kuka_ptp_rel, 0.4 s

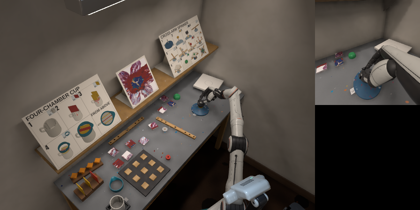R joints 42 49 42 24 71 -31, 783 -390 887, 31 53 -79, 86 -50 0, 4, tips 30 54 172, 21 94 177, 9 65 89, -14 61 79, -31 59 72. Torso joints 256. Base. Camera -181 663 2202, 59 -40 -70, -55 -83 0

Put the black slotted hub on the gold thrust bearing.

PTP_REL {A1 -0.36, A2 0.02, A3 1.70, A4 0.44, A5 -2.11, A6 -0.08}
GRIP(0.0)
